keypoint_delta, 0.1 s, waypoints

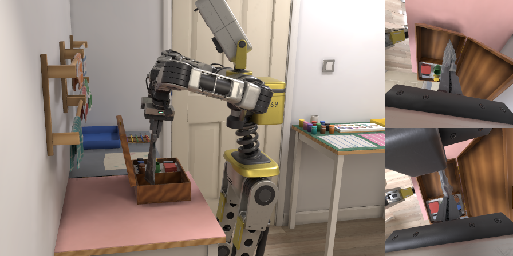R -154 440 1683, -7 97 -21, -97 -12 -22, 3. L -136 447 1600, -15 97 16, -97 -12 -21, 2. Base. Camera 716, 0 25 97, 100 -2 0

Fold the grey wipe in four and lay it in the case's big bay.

R512535501492500497500500499 L512535500500500501492500499 B501500500
